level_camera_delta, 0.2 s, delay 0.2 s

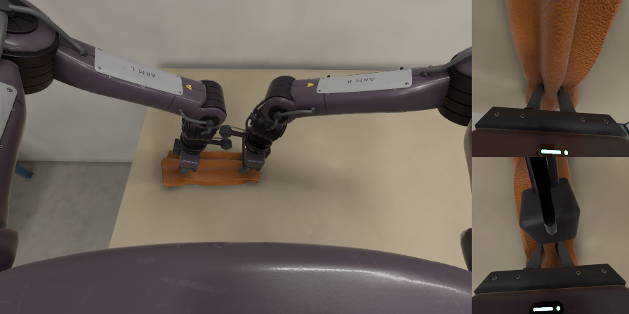R 21 607 320, -25 97 1, 1 -1 100, 29. L -155 608 320, -34 94 1, -1 0 -100, 30. Base. Head 0 60. Camera 830, 0 87 50, 100 0 0

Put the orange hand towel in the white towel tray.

R501503500499500499492 L499504499500500500490 B500500500 E499500
